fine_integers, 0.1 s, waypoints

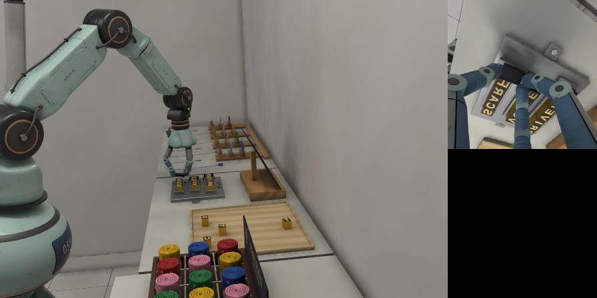R 369 401 855, 0 1 -100, 100 -2 0, 20, tips 0 -39 147, 7 4 147, -7 4 146. Base. Camera 404 -1138 1326, 6 96 -25, 99 -8 -6
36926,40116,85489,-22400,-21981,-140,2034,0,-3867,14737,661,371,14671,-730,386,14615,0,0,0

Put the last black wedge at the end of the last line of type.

36936,40171,86346,-22400,-21981,-128,539,0,-3470,14666,444,93,14519,-531,175,14479,28,-49,3
